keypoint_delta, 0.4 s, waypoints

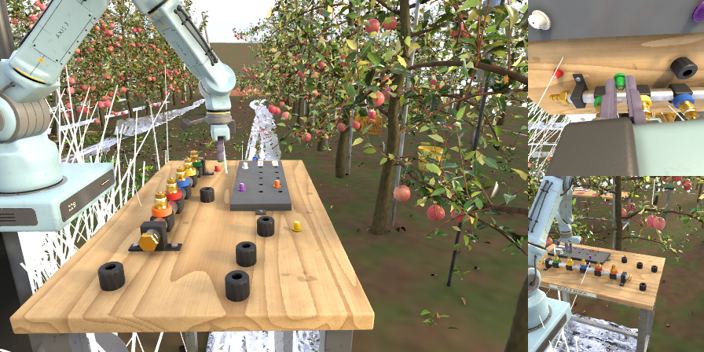R -121 221 898, 0 100 0, 19 0 -98, 12. Camera 1155, 0 30 95, 100 0 0

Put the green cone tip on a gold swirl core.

R431465532499500496497500505
